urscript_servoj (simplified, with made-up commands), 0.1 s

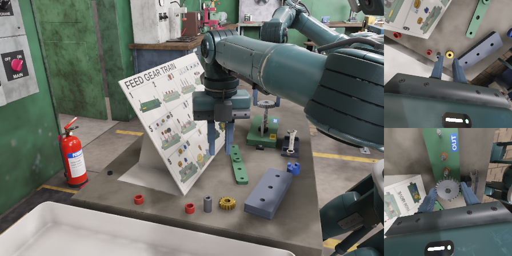R joints 123 39 -104 129 -65 80 -10, 312 -115 977, 0 1 -100, -100 -8 0, 58. L joints 126 61 -112 118 -70 91 -16, 379 260 988, 0 0 -100, -94 -35 0, 22. Torso joints 316. Base. Camera 260 812 1274, 29 -88 -39, -95 -30 -2
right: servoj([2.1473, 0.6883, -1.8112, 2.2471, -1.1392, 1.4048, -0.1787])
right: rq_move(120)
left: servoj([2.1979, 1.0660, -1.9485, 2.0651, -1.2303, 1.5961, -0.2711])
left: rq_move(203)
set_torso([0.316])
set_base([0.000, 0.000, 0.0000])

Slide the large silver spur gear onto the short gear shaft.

right: servoj([2.1348, 0.7414, -1.8758, 2.2836, -1.1998, 1.3845, -0.0142])
right: rq_move(142)
set_base([0.000, 0.000, -0.0001])
